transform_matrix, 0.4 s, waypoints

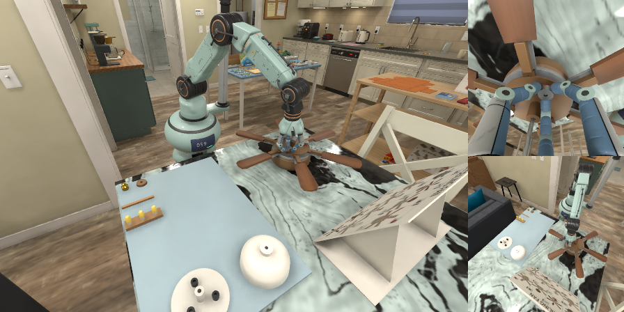R 509 204 101, -7 14 -99, -91 -42 1, 20, tips 0 -18 146, 15 9 145, -17 9 147. Base. Camera 1032 -369 574, -71 42 -57, 51 86 0
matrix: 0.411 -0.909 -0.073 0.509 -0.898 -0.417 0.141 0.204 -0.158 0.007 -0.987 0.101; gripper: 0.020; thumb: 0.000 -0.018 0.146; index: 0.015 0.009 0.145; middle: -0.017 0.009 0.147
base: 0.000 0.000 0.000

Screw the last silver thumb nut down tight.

matrix: 0.461 -0.884 -0.074 0.509 -0.872 -0.467 0.148 0.203 -0.166 -0.004 -0.986 0.102; gripper: 0.028; thumb: 0.000 -0.023 0.146; index: 0.019 0.011 0.145; middle: -0.021 0.012 0.147
